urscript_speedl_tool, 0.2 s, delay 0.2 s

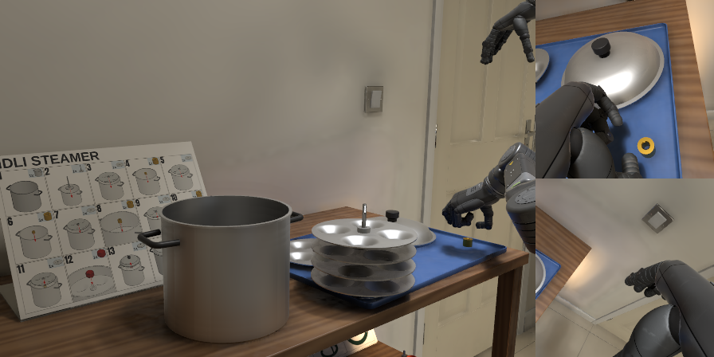R 600 -56 1363, 0 100 0, -64 0 77, 96, tips 15 -12 123, 21 106 124, 4 106 125, -13 107 122, -28 104 102. L 485 351 1239, 15 94 31, 90 0 -43, 20, tips 17 -22 106, 17 -72 108, 6 -43 74, -10 -41 66, -21 -39 60. Base. Camera 403, 0 18 98, 100 0 0

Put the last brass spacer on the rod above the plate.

speedl(in_tool([0.000, 0.000, 0.000, 0.00, 0.00, 0.00]), a=5) # right
rq_move(0) # right
set_thumb([0.000, 0.000, 0.000]) # right
set_index([0.000, 0.000, 0.000]) # right
set_middle([0.000, 0.000, 0.000]) # right
set_ring([0.000, 0.000, 0.000]) # right
set_little([0.000, 0.000, 0.000]) # right
speedl(in_tool([0.009, -0.003, 0.013, -0.18, -0.01, 0.51]), a=5) # left
rq_move(200) # left
set_thumb([0.000, 0.000, 0.000]) # left
set_index([0.000, 0.000, 0.000]) # left
set_middle([0.000, 0.000, 0.000]) # left
set_ring([0.000, 0.000, 0.000]) # left
set_little([0.000, 0.000, 0.000]) # left
set_base([0.000, 0.000, 0.00])
